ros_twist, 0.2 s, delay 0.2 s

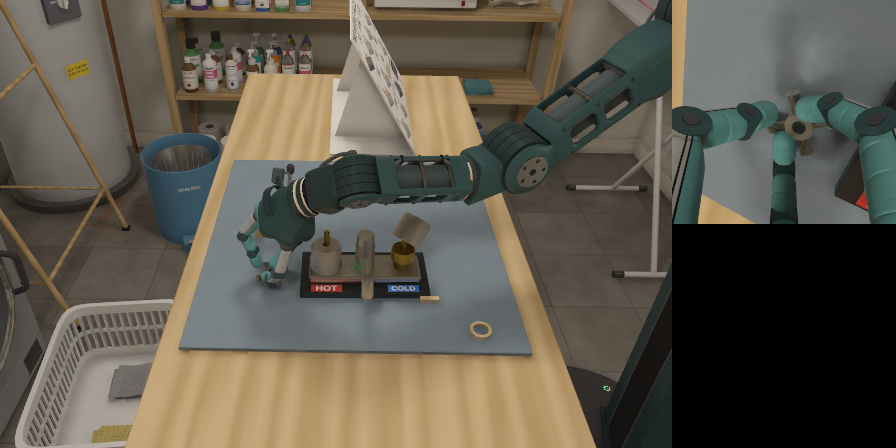R 683 298 32, 36 -1 -93, -93 2 -36, 18, tips 0 -14 149, 16 9 151, -17 10 151. Base. Camera 390 1001 680, 19 -78 -60, -97 -25 1

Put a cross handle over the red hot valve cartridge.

twist: {linear: {x: -0.076, y: -0.021, z: 0.198}, angular: {x: 0.01, y: -0.01, z: -0.71}}
gripper: {position: 0.003}
thumb: {thumb_x: 0.000, thumb_y: 0.000, thumb_z: 0.000}
index: {index_x: 0.000, index_y: 0.000, index_z: 0.000}
middle: {middle_x: 0.000, middle_y: 0.000, middle_z: 0.000}
cmd_vel: {linear: {x: 0.000, y: 0.000}, angular: {z: 0.00}}
